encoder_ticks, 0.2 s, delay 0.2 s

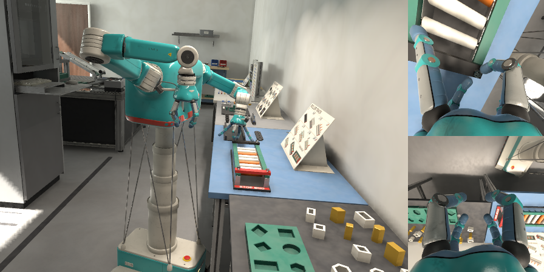R joints 66 117 -61 121 112 -85 -41, 301 -487 301, 0 0 -100, 45 89 0, 49, tips 0 -31 123, 31 0 123, 0 31 123, -31 0 123. L joints 47 53 -61 125 -109 76 -21, 335 153 84, -2 -29 -96, -10 -95 29, 23, tips 0 19 112, 92 0 112, 0 -18 111, -92 0 112. Torso joints 484. Base. Camera 696 -1468 559, -30 91 -27, 94 33 6
2798,3378,1354,3422,3319,1077,1579,49,0,-31,123,31,0,123,0,31,123,-31,0,123,2587,2653,1359,3466,811,2917,1814,23,0,19,112,92,0,112,0,-18,111,-92,0,112,484,0,0,2048

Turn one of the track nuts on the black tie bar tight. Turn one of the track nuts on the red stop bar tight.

2798,3378,1354,3422,3319,1077,1579,49,0,-31,123,31,0,123,0,30,123,-30,0,123,2664,2583,1298,3456,775,3045,1880,23,0,18,111,96,0,108,0,-18,111,-94,0,111,484,0,0,2048
